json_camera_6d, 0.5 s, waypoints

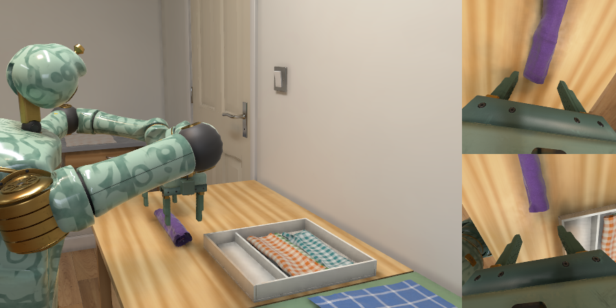R -122 165 1259, -2 97 25, 92 -8 38, 73. L -217 143 1504, 3 99 16, -92 9 -38, 79. Base. Camera 521, -1 -98 -21
{"right": {"position": [-0.122, 0.165, 1.259], "rotation": [-0.386, -0.242, 0.890, 0.922, -0.080, 0.378], "gripper": 0.073}, "left": {"position": [-0.217, 0.143, 1.504], "rotation": [0.393, 0.140, -0.909, -0.919, 0.087, -0.384], "gripper": 0.079}, "base": [0.000, 0.000, 0.000]}

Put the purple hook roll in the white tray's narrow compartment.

{"right": {"position": [-0.137, 0.188, 1.315], "rotation": [-0.395, -0.241, 0.886, 0.918, -0.085, 0.387], "gripper": 0.073}, "left": {"position": [-0.218, 0.147, 1.506], "rotation": [0.392, 0.139, -0.909, -0.920, 0.083, -0.384], "gripper": 0.079}, "base": [0.000, 0.000, 0.000]}
